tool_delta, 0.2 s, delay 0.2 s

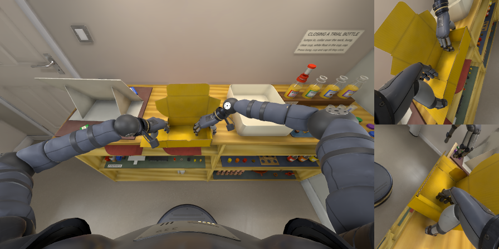R 102 601 414, 4 100 2, -100 4 -1, 81, tips 14 -2 124, 21 95 125, 4 95 125, -13 96 122, -28 96 107. L -128 519 342, -6 100 7, -62 2 -78, 69, tips 15 -5 125, 21 -89 126, 4 -90 126, -12 -90 122, -28 -92 108. Base. Head 0 52. Camera 1460, 0 78 62, 100 0 0

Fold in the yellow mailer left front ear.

R501500515505502500508t500499501i500500500m497515500r500500500l500500500 L521557505488509439493t500499500i500501500m500501500r500501500l500501501 B500500500 E500500
